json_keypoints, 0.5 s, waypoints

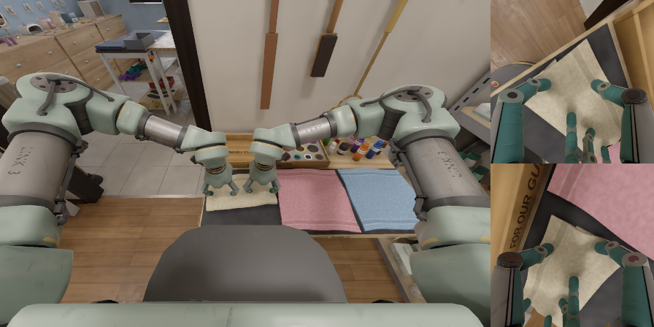R 446 -56 34, 17 0 -98, -98 -1 -17, 71, tips 0 -41 147, 39 24 147, -37 25 147. L 433 84 35, 17 0 -99, 99 0 17, 70, tips 0 41 147, 38 -23 147, -37 -23 147. Base. Head 0 49. Camera 104 0 540, 66 0 -75, 0 -100 0
{"right": {"points": [425.3, -55.7, 152.1, 491.2, -55.7, 41.9, 401.2, -56.3, 26.0], "thumb": [0.0, -40.5, 146.6], "index": [39.4, 24.3, 147.0], "middle": [-37.0, 24.7, 146.6]}, "left": {"points": [412.0, 83.3, 153.7, 476.9, 83.8, 43.2, 388.5, 83.5, 27.7], "thumb": [0.0, 40.9, 146.8], "index": [38.0, -23.1, 147.2], "middle": [-36.6, -22.9, 146.8]}, "base": [0.0, 0.0, 0.000], "head": [0.000, 0.849]}

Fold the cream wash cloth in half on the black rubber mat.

{"right": {"points": [483.9, -53.4, 148.0, 521.6, -52.8, 24.1, 424.8, -53.3, 32.8], "thumb": [0.0, -47.2, 146.8], "index": [41.4, 23.9, 147.1], "middle": [-40.6, 23.4, 146.7]}, "left": {"points": [473.6, 88.5, 149.2, 511.5, 88.3, 25.4, 414.6, 88.0, 34.0], "thumb": [0.0, 48.0, 146.8], "index": [41.0, -23.5, 147.2], "middle": [-41.5, -23.5, 146.8]}}
